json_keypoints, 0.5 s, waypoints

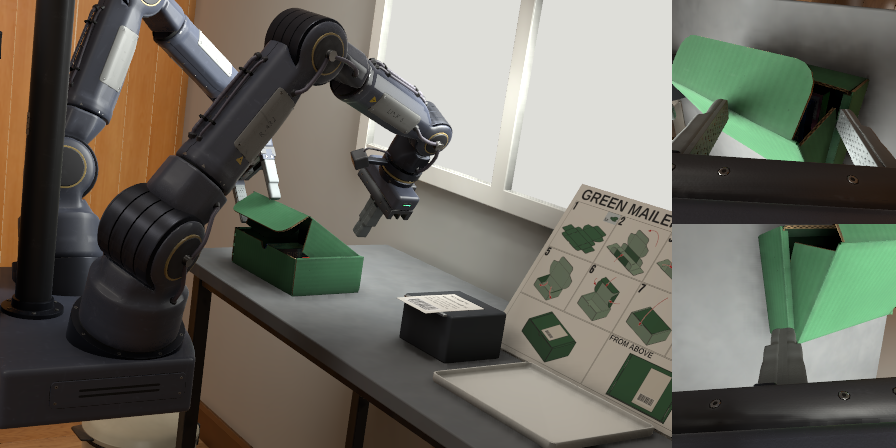R 529 3 130, -10 48 -87, -5 87 49, 0. L 443 220 119, 3 -59 -81, -5 80 -59, 100. Base. Camera -486 -1507 524, 52 82 -21, 85 -51 13
{"right": {"points": [541.5, -54.9, 234.2, 530.0, -5.8, 124.9, 529.0, 11.7, 134.7]}, "left": {"points": [439.1, 290.8, 215.8, 440.3, 268.2, 83.5, 445.9, 171.6, 154.6]}, "base": [0.0, 0.0, 0.000]}

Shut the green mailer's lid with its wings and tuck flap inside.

{"right": {"points": [558.4, -8.7, 237.0, 541.9, 33.3, 125.4, 540.9, 51.5, 134.2]}, "left": {"points": [438.9, 292.0, 215.3, 440.5, 268.7, 83.2, 445.8, 172.6, 154.7]}, "base": [1.0, -0.2, 0.000]}
